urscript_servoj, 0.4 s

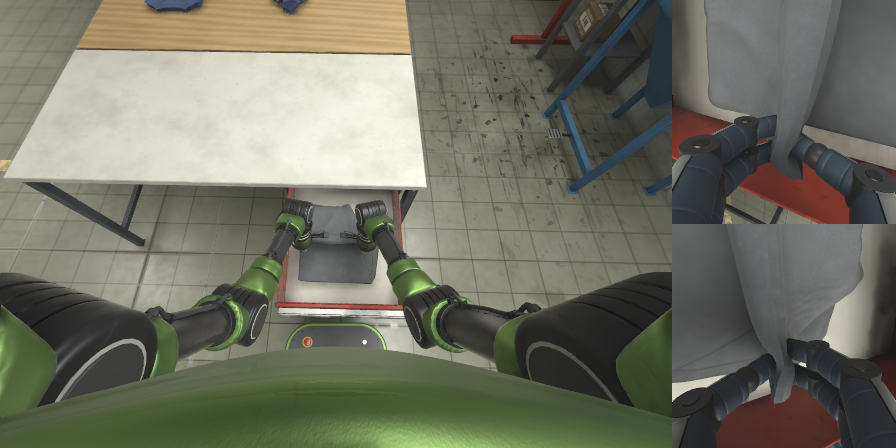R joints -18 8 63 6 -87 18, 479 -98 765, 38 -1 -93, 93 -3 38, 3, tips 0 -13 144, 12 7 146, -12 7 147. L joints -16 8 63 5 -88 14, 483 108 765, 38 -1 -93, -93 2 -38, 1, tips 0 9 142, 12 -9 145, -12 -9 145. Torso joints 773. Base. Head 0 66. Camera 94 0 1755, 41 0 -91, 0 -100 0
servoj([-0.3130, 0.1312, 1.1023, 0.1049, -1.5243, 0.3200]) # right
rq_move(248) # right
set_thumb([0.000, -0.013, 0.144]) # right
set_index([0.012, 0.007, 0.146]) # right
set_middle([-0.012, 0.007, 0.147]) # right
servoj([-0.2868, 0.1373, 1.0957, 0.0796, -1.5336, 0.2486]) # left
rq_move(253) # left
set_thumb([0.000, 0.009, 0.142]) # left
set_index([0.012, -0.009, 0.145]) # left
set_middle([-0.012, -0.009, 0.145]) # left
set_torso([0.773])
set_base([0.000, 0.000, 0.0000])
set_head([0.0007, 1.1514])

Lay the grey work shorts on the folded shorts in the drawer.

servoj([-0.3458, 0.0648, 1.1029, 0.1006, -1.4171, 0.3439]) # right
rq_move(255) # right
set_thumb([0.000, 0.015, 0.127]) # right
set_index([0.012, -0.017, 0.133]) # right
set_middle([-0.012, -0.018, 0.132]) # right
servoj([-0.3112, 0.0711, 1.0950, 0.0767, -1.4260, 0.2662]) # left
rq_move(255) # left
set_thumb([0.000, -0.014, 0.128]) # left
set_index([0.012, 0.011, 0.135]) # left
set_middle([-0.012, 0.013, 0.134]) # left
set_base([0.000, 0.000, -0.0002])
set_head([0.0035, 1.1506])
